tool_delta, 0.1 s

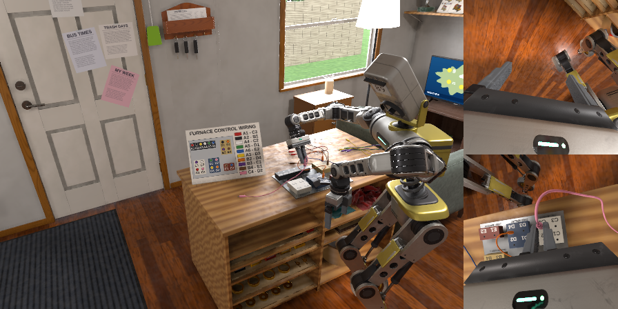R 322 817 1513, 23 86 -46, -89 0 -45, 11. L 357 819 1048, 0 100 0, 71 0 71, 110. Base. Camera 990, -2 45 89, 100 5 0

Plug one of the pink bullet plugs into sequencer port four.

R474495543497508505489 L500500500 B500500500
